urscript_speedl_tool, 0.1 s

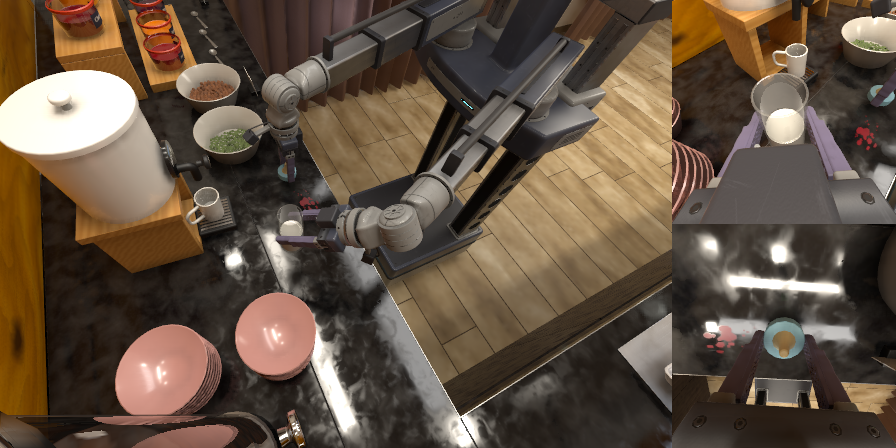R -81 669 565, 0 100 0, -41 0 91, 48. L -53 560 322, -79 54 28, 33 0 94, 49. Camera 715, 6 86 51, 100 -8 0

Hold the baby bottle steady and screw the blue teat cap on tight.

speedl(in_tool([0.008, 0.000, -0.062, 0.00, 0.00, 0.00]), a=5) # right
rq_move(134) # right
speedl(in_tool([0.047, 0.000, -0.032, 0.00, -0.03, 0.00]), a=5) # left
rq_move(129) # left
